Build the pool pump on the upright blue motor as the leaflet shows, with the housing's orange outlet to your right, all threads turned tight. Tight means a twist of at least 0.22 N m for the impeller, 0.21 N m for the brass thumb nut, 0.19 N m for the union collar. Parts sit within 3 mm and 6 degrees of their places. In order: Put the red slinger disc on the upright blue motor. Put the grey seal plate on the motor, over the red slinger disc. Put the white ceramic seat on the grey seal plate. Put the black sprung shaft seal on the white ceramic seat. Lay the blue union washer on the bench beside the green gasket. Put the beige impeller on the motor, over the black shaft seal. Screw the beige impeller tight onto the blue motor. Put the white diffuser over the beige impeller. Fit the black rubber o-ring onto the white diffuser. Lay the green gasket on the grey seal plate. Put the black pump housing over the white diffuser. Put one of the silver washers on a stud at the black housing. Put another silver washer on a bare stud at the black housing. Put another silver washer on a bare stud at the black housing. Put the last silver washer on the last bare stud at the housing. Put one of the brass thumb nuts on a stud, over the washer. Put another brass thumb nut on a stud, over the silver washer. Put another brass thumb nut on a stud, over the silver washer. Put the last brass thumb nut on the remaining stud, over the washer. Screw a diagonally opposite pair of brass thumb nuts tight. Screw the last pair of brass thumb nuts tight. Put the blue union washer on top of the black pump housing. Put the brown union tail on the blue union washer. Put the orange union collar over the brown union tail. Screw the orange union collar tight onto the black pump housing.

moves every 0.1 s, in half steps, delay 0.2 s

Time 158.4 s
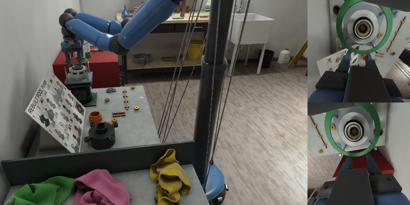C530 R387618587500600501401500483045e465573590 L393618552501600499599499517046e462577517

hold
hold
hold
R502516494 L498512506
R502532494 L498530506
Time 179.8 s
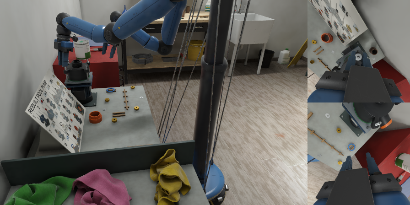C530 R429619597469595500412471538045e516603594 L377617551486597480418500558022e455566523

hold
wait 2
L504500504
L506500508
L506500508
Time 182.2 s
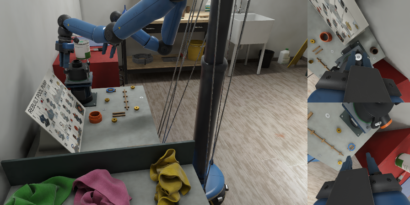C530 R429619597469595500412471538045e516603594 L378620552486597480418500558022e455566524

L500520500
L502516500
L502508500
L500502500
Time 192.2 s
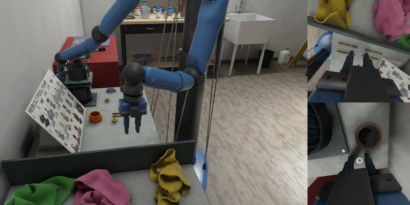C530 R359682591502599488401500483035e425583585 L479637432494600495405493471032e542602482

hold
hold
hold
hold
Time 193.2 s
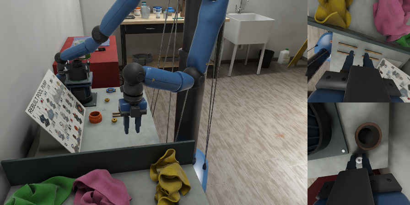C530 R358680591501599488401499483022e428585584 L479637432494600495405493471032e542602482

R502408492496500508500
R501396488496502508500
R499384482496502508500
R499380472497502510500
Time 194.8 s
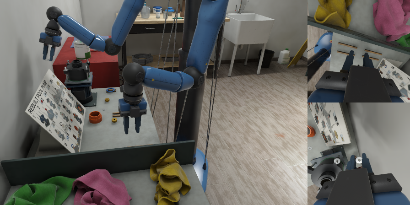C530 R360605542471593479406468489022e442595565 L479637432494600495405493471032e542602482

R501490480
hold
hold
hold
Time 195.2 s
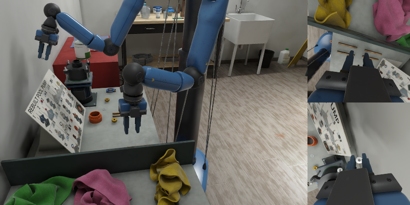C530 R361601534469593478406466490022e442594563 L479637431494600495405493471032e542602482

hold
B499500497
B498501488
B495502475
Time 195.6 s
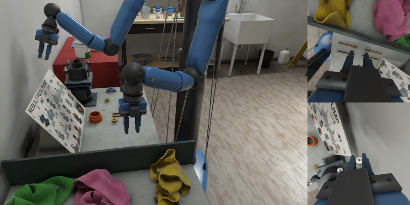C530 R361601534469592478406466490022e442594563 L479637432494600495405493471032e542602482

R500498502498500502500 B492504461
B489505449
B487505439
B486506432
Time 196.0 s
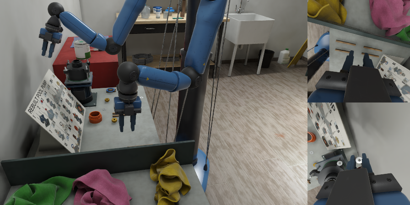C530 R362602551466592481406465498022e448594575 L471637438494600495402493480032e537602483

B486506429
B486507428
B486506430
B487506435
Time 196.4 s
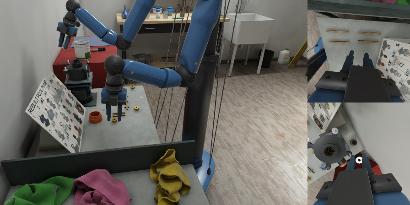C530 R373601590463592488408465518022e462594595 L456637457493600497400493501032e530602487

B488505443
B490504453
B493503465
B496502478
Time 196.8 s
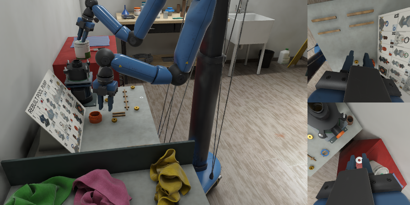C530 R390601622461592495413465536022e477594610 L445637476492600498402493520032e524602490

hold
hold
hold
hold
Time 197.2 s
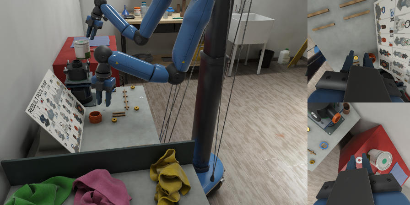C530 R396601630461592497415465540022e480594612 L443637481492600498404493525032e523602491

hold
R500500498
R491506476498500496500
R479512451497500490500
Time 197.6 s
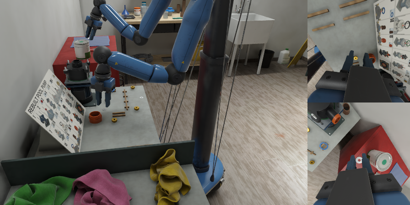C530 R396601630461592497415465540022e480594612 L443637481492600499404493525032e523602491

R468518430497500486500
R459522414495500484500
R457524406495500482500
R457526402495500480500
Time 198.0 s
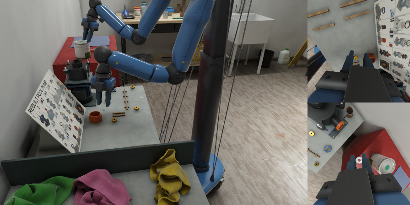C530 R391605618469595495413473541022e474591607 L443637481492600499404493525032e523602491

R457526400495500480500
R457524402493500482500
R459524410493502484500
R464524422495502484500
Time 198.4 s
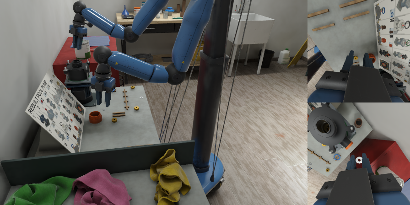C530 R381611596484598492410488542022e462584599 L443637481492600499404493525032e523602491

R477520445497500488500
R488516471498500494500
R495512488
R498506494
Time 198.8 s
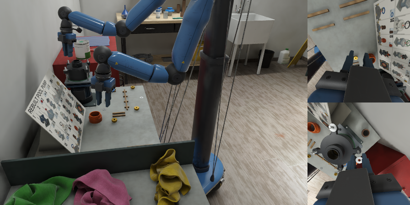C530 R374616581494599490409499542022e455576594 L443637481492600499404493525032e523602491

R498504496
hold
R500502498
R500502498
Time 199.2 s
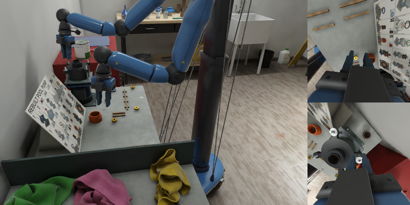C530 R374618580495599489410500543022e455576593 L443637481492600499404493525032e523602491

hold
hold
hold
hold
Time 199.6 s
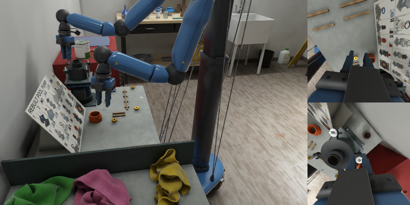C530 R373618579494599489410500543022e455576593 L443637481492600499404493525032e523602491

hold
hold
hold
R500498500
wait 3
R498508498
R498516496
hold
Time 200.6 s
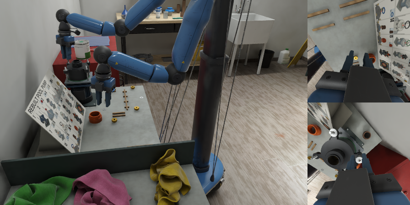C530 R373618579494599489410500543022e454576593 L443637481492600499404493525032e523602491

R500504500
R500502500
hold
R500500500
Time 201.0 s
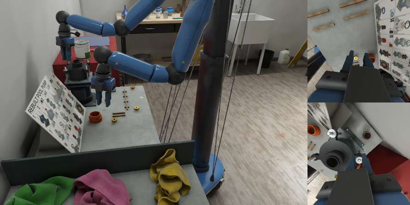C530 R373620579494599489410500543022e455576593 L443637481492600499404493525032e523602491

R500508500
R500516500
R500520500
R500518500
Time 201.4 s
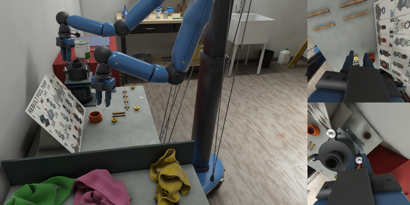C530 R373622579494599489410500543022e455576593 L443637481492600499404493525032e523602491

R500510500
hold
hold
R500500498500500500513
hold
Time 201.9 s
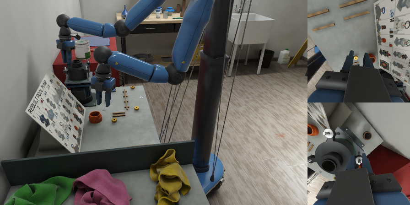C530 R373624579494599489410500543022e455576593 L443637481492600499404493525032e523602491

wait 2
R502500500
hold
R504484498
R510458493
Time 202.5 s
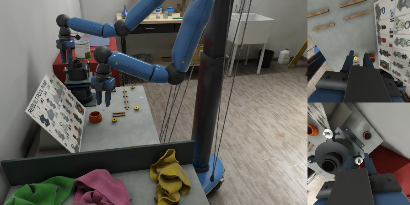C530 R373624579495599489409500543034e455576593 L443637481492600499404493525032e523602491

R529442480498504504500
R558444459498512508500
R581460442497520512500
R593478433493524516500
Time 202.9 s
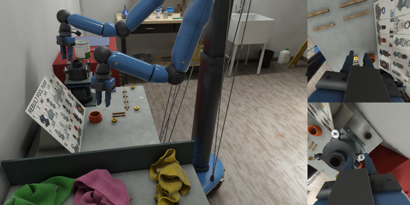C530 R377615576492599488411498545035e460581591 L443637481492600499404493525032e523602491

R598494429493526514500
R600502429492526508500
R599518431492524500500
R595540435494524492500
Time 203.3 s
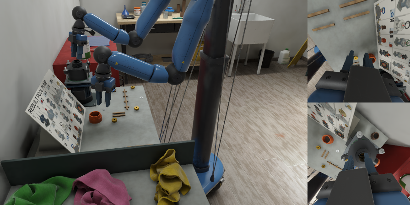C530 R398611561479597487421491561035e480594587 L443637481492600499404493525032e523602491

R585566445499526482500
R570590458505526474500
R554608469509524474500
R541614478511524477500
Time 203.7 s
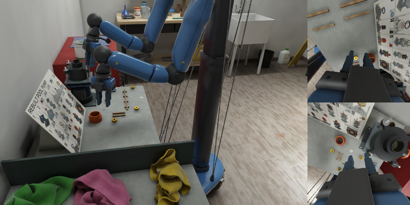C530 R418622548485598489434498575035e492599585 L443637481492600499404493525032e523602491

R531618484509524484500
R521620489504526492500
R516616493502524496500
R510610495502522498500
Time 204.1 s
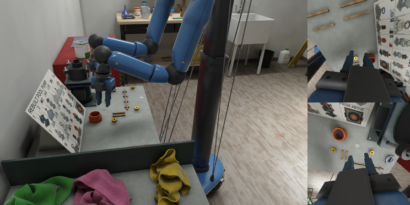C530 R426648543499600498449501586035e496600584 L443637481492600499404493525032e523602491

R504596498502520500500
R502574500502514502500
R500546500500508502500
R500518498
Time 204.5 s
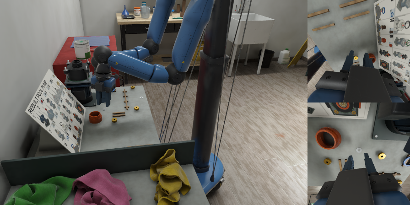C530 R428671543500600500464500593035e495600584 L443637481492600499404493525032e523602491

hold
R500498500
hold
hold
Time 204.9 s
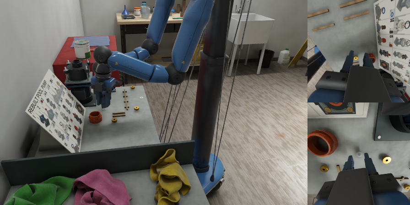C530 R428675543499600500466500594035e495600583 L443637481492600499404493525032e523602491

R500516502
R500530502
R500532502
R500526502
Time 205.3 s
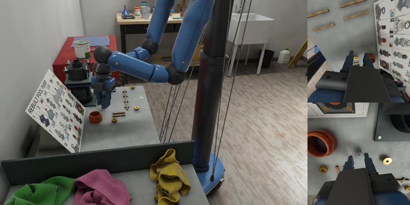C530 R428679543499600500466500594035e494600583 L443637481492600499404493525032e523602491

R502514502
hold
hold
R500502500500500498484
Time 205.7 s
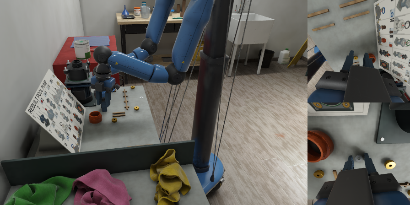C530 R428682543499600500466500594035e494599583 L443637481492600499404493525032e523602491

hold
hold
hold
hold
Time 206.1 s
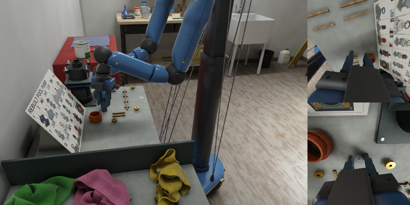C530 R428682543500600500466500594022e493599582 L443637481492600499404493525032e523602491

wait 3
R500496500 L500496500
R500484500e502484500 L500482500e500482500
R500466500e500466500 L500464500e500464500
R500452498e502458500 L500452500e498456500
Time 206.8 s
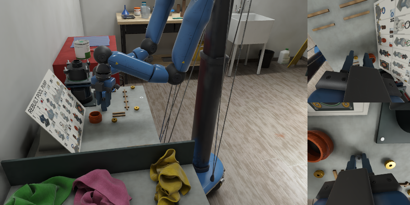C530 R428681543500600500466500594022e494598583 L443636481492600499404493525032e523601491

R502448500e504460502 L502450500e498458500
R502454500e502460502 L502454500e498458500
R500460500e500460500 L500460500e500460500
R500470500e498460498 L500470500e502462500
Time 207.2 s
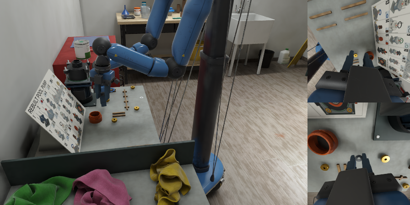C530 R428671543500600500466500594022e494589583 L443625481492600499404493525032e523592491

R500486500e496470498 L500486500e504472500
hold
hold
hold
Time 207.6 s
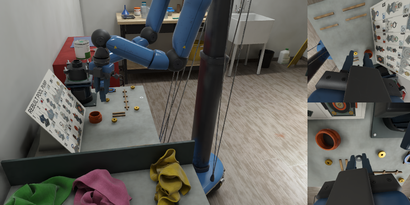C530 R428666543500600500466500594022e493583582 L443620481492600499404493525032e523586491

hold
R500472500
R500442500
R498420502
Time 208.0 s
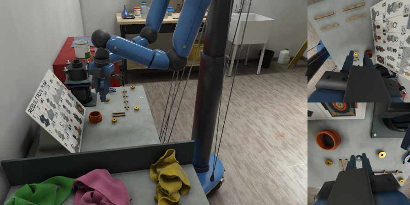C530 R428665543500600500466500594022e494583583 L443621481492600499404493525032e523586491

R498406504
R494396504
R492392506
R487390511
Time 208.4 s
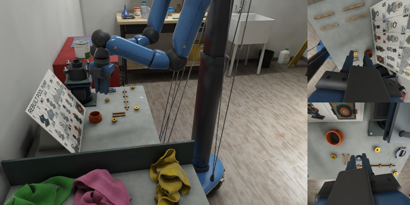C530 R427647543500600499466500594022e496584584 L443620481492600499404493525032e523586491

R479392515500500500500
R461404526498500504500
R446422537498500506500
R434456545500500500500
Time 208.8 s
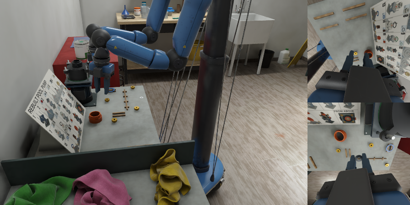C530 R423623546499600499466501594022e492583584 L443620481492600499404493525032e523586491

R432490548504500496500
R450506537504500496500
R473512519
R488510509
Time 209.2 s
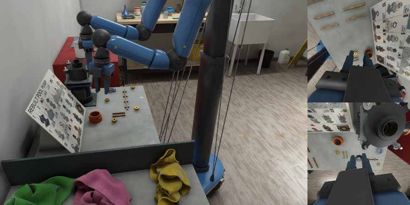C530 R410616556500600500466500594022e481578584 L443620481492600499404493525032e523586491

R494504504 L502498500
R496502502
R498502502
R498502502
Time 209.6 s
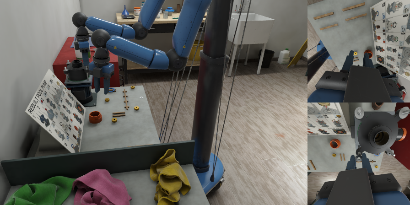C530 R407618558500600500466500594022e480578584 L443620481492600499404493525032e523586491

hold
R498500500
hold
hold
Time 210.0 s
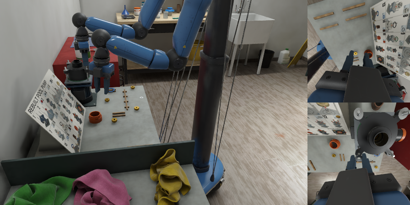C530 R406618558500600500466500594022e480578584 L443620481492600499404493525032e523586491

hold
hold
R502508500
R502516500
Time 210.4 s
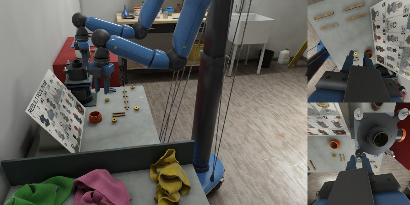C530 R406618558500600500466500594022e480578584 L443620481492600499404493525032e523586491

R500512500
hold
hold
hold
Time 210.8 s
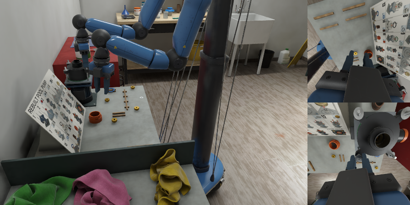C530 R406620558500600500466500594022e480578584 L443620481492600499404493525032e523586491

R502508500
R502518500
R502520500
R500516500
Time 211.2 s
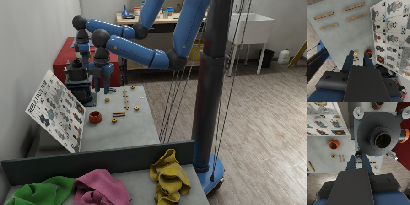C530 R406622558500600500466500594022e481578585 L443620481492600499404493525032e523586491

R500510500
hold
hold
R500500500500500498513
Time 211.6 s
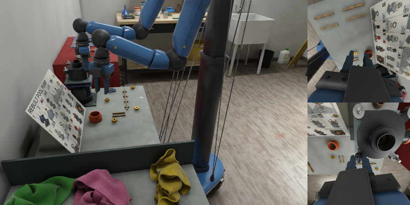C530 R406625558500600500466500594022e481578585 L443620481492600499404493525032e523586491

hold
hold
hold
hold
hold
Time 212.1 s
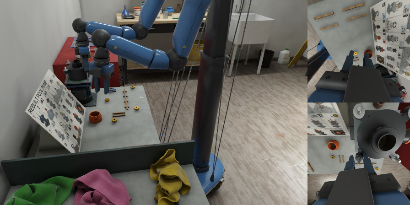C530 R406625558501600500466500594035e480578585 L443620481492600499404493525032e523586491

R512496503
R532488508500502500500
R559502515
R585532524500502500500
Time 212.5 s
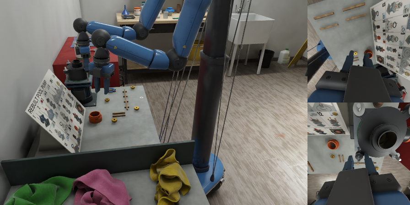C530 R409624559501600500466500594035e483579585 L443620481492600499404493525032e523586491

R600558527500504500500
R602568529500504500500
R602572529500504500500
R600572529
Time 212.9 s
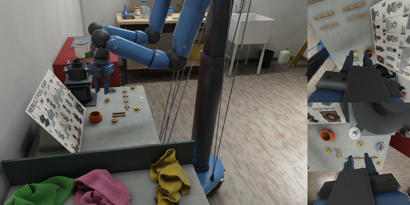C530 R433636565500600500469500595035e504587592 L443620481492600499404493525032e523586491

R600574527500504500500
R602574527
R602572527500502500500
R600572529500504500500
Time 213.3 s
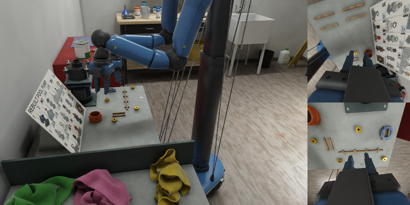C530 R452651571500600500471500596035e526589601 L443620481492600499404493525032e523586491

R598572527
R593570525500502500500
R575562520500504500500
R553552515
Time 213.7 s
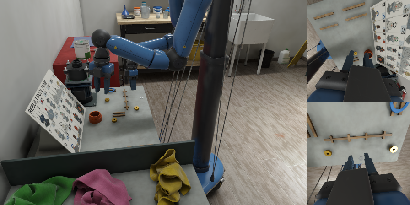C530 R474667577500600500473500596035e543586610 L443620481492600499404493525032e523586491

R528536509
R512516503
hold
hold
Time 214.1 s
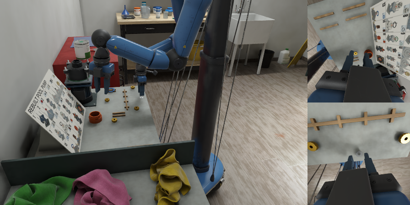C530 R481675579500600500474500597035e547584612 L443620481492600499404493525032e523586491

hold
hold
R500516500
R500532502
R500532502
